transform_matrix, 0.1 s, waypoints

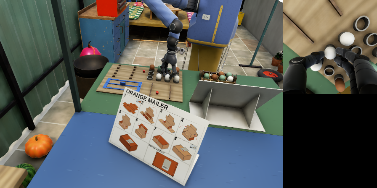R 741 -168 881, 0 0 -100, -51 -86 0, 29, tips 0 -27 176, 15 26 178, -15 23 178. Base. Camera 1977 146 1604, -75 -32 -59, -42 91 3
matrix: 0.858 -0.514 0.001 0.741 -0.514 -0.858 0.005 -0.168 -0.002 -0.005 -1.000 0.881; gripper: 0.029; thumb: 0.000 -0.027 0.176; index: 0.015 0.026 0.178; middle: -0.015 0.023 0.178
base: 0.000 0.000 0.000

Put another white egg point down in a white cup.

matrix: 0.862 -0.506 0.002 0.740 -0.506 -0.862 0.004 -0.167 0.000 -0.005 -1.000 0.923; gripper: 0.015; thumb: 0.000 -0.019 0.174; index: 0.015 0.019 0.176; middle: -0.015 0.017 0.176
base: 0.000 0.001 0.000
